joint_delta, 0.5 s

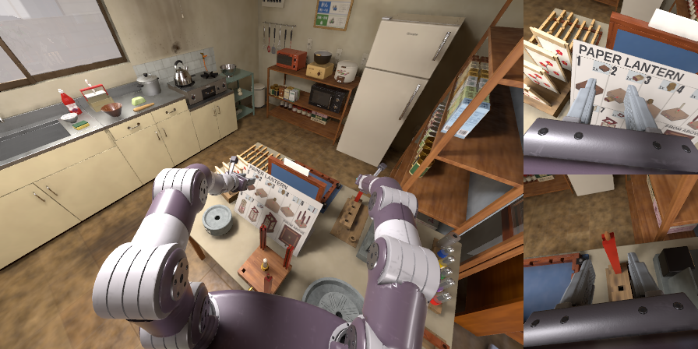R joints 13 60 24 46 91 -10 97, 730 -380 988, 69 -33 -65, -44 -90 0, 49. L joints 9 6 72 64 114 28 43, 594 180 1052, 75 -31 -59, -38 -93 0, 42. Torso joints 800. Base. Camera 23 14 1678, 69 13 -71, 18 -98 0

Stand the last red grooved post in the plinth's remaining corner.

R511784158499817490171497 L500498501501501501499500 B500500500
